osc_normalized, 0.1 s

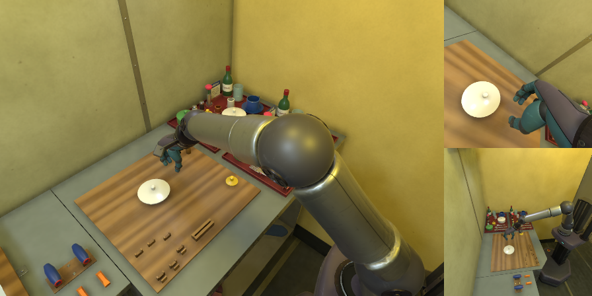R 638 -150 84, 0 -1 -100, 94 -35 0, 32, tips 15 23 124, 24 70 125, 7 71 125, -10 40 66, -21 39 60. Base. Camera 256 357 707, 29 -69 -67, -92 -40 1

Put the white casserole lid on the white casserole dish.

[0.045, 0.086, -0.027, -0.001, 0.001, 0.019, 0.32, 0.000, 0.000, 0.000, 0.000, 0.000, 0.000, 0.000, 0.000, 0.000, 0.000, 0.000, 0.000, 0.000, 0.000, 0.000, 0.000, 0.000, 0.000]
